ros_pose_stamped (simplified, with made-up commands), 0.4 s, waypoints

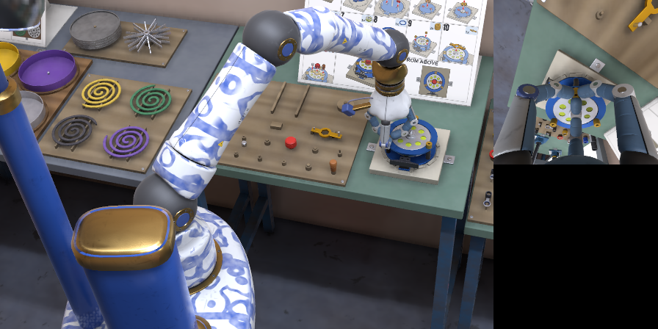R 415 -414 51, 1 -1 -100, 97 -26 1, 8, tips 0 -12 132, 11 6 132, -10 6 133. Base. Camera -878 -301 1317, 69 11 -71, 5 -99 -10
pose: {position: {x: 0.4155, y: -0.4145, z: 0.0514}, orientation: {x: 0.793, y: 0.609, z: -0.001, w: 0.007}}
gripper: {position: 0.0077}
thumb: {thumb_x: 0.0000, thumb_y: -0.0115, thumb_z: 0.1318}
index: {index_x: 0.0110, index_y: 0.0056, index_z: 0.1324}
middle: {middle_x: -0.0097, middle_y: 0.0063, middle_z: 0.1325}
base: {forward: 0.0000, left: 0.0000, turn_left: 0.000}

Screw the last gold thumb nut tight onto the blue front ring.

pose: {position: {x: 0.4155, y: -0.4146, z: 0.0511}, orientation: {x: 0.955, y: 0.297, z: 0.001, w: 0.003}}
gripper: {position: 0.0000}
thumb: {thumb_x: 0.0000, thumb_y: -0.0037, thumb_z: 0.1269}
index: {index_x: -0.0014, index_y: -0.0002, index_z: 0.1232}
middle: {middle_x: 0.0027, middle_y: -0.0010, middle_z: 0.1225}
base: {forward: 0.0001, left: -0.0001, turn_left: 0.000}
